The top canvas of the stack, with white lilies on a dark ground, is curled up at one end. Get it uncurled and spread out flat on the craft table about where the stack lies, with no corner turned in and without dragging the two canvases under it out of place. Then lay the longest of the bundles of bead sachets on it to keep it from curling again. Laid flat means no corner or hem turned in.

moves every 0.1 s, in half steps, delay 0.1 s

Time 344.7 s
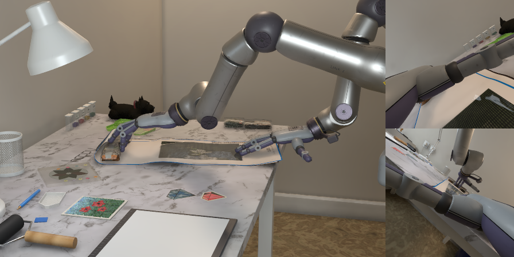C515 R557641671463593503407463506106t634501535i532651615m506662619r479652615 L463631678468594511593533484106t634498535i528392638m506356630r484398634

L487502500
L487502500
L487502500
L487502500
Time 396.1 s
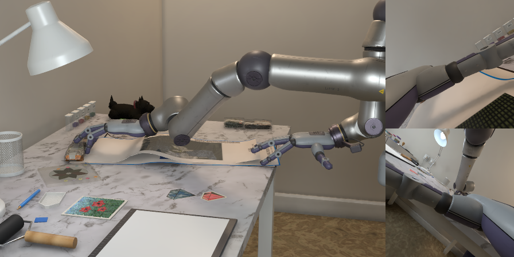C515 R564636650452588503413452507106t634501535i529623634m505658622r479651616 L439635679454588509588547491106t634498535i528392638m506355630r484397633

hold
hold
hold
hold
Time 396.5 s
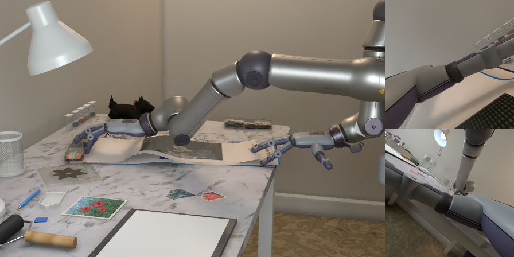C515 R564636650452588503413452507106t634501535i529623634m506658622r479651616 L439635679454588509588547491106t634498535i528392638m505355630r484397633

hold
hold
hold
hold
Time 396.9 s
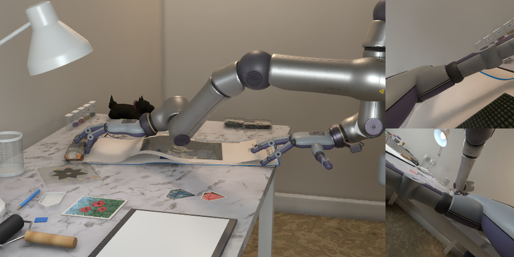C515 R564636650452588503413452507106t634501535i529623634m505658622r479651616 L439635679454588509588547491106t634498535i528392638m505355630r484397633

hold
hold
hold
hold
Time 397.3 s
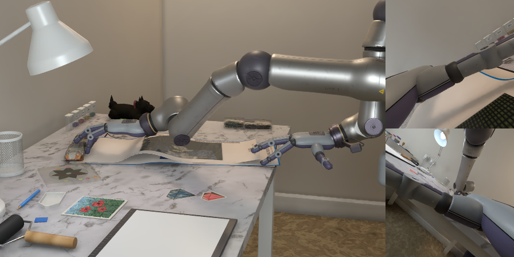C515 R564636650452588503413452507106t634501535i529623634m506658622r479651616 L439635679454588509588547491106t634499535i528392638m506355630r484397633

hold
hold
hold
hold
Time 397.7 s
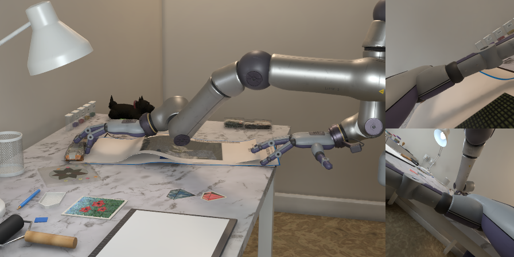C515 R564636650452588503413452507106t634501535i529623634m506658622r479651616 L439635679454588509588547491106t634499535i528392638m506355630r484397633

hold
hold
hold
hold
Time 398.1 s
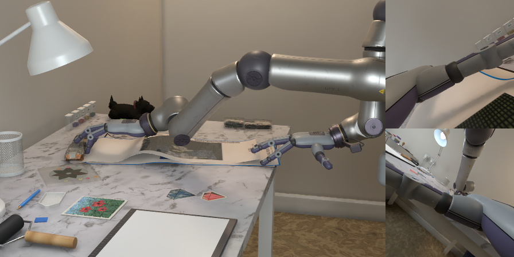C515 R564636650452588503413452507106t634501535i529623634m506658622r479651616 L439635679454588509588547491106t634499535i528392638m506355630r484397633

hold
hold
hold
hold
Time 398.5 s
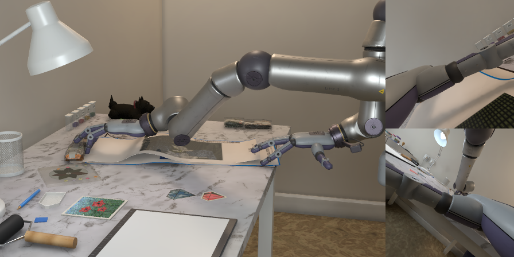C515 R564636650452588503413452507106t634501535i529623634m506658622r479651616 L439635679454588509588547491106t634499535i528392638m506355630r484397633

hold
hold
hold
hold
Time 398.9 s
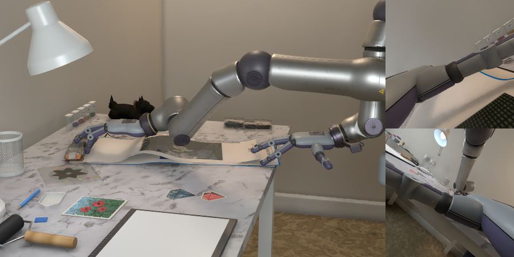C515 R564636650452588503413452507106t634501535i529623634m505658622r479651616 L439635679454588509588547491106t634499535i528392638m506355630r484397633

hold
hold
hold
hold
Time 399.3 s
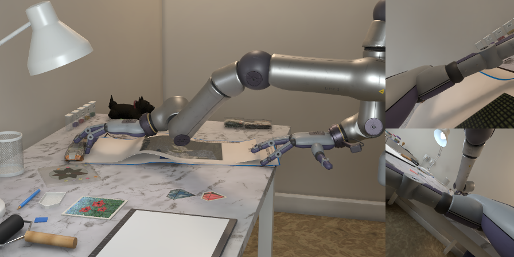C515 R564636650452588503413452507106t634501535i529623634m505658622r479651616 L439635679454588509588547491106t634499535i528392638m506355630r484397633

hold
hold
hold
hold
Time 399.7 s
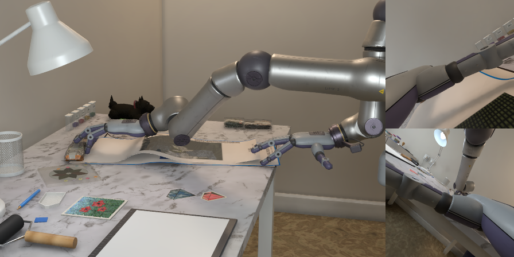C515 R564636650452588503413452507106t634501535i529623634m505658622r479651616 L439635679454588509588547491106t634499535i528392638m505355630r484397633

hold
hold
hold
hold
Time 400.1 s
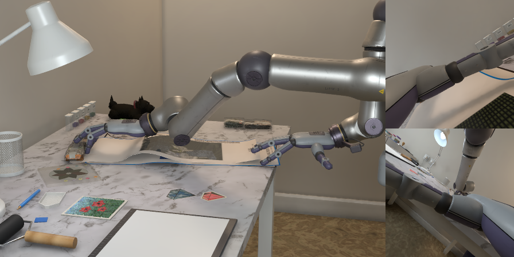C515 R564636650452588503413452507106t634501535i529623634m505658622r479651616 L439635679454588509588547491106t634499535i528392638m506355630r484397633

hold
hold
hold
hold
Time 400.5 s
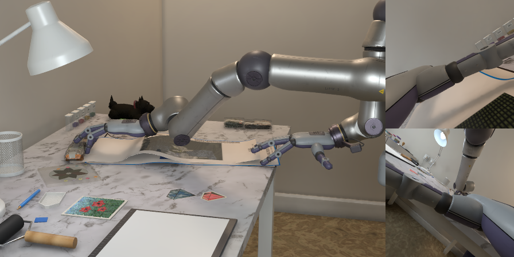C515 R564636650452588503413452507106t634501535i529623634m505658622r479651616 L439635679454588509588547491106t634499535i528392638m505355630r484397633

hold
hold
hold
hold
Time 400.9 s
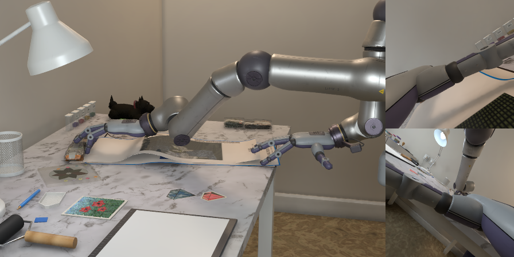C515 R564636650452588503413452507106t634501535i529623634m505658622r479651616 L439635679454588509588547491106t634499535i528392638m505355630r484397633

hold
hold
hold
hold
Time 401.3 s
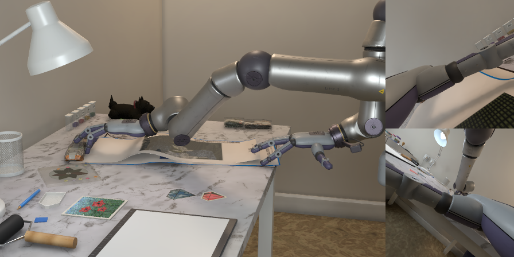C515 R564636650452588503413452507106t634501535i529623634m505658622r479651616 L439635679454588509588547491106t634499535i528392638m506355630r484397633

hold
hold
L500504500
L500502500
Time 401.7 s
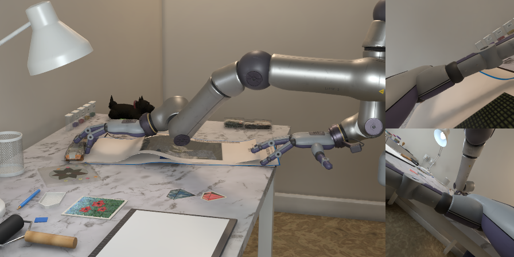C515 R564636650452588503413452507106t634501535i529623634m505658622r479651616 L439635679454588509588547491106t634499535i528392638m505355630r484397633

L500500500
L500498500
L500498500
L500496500
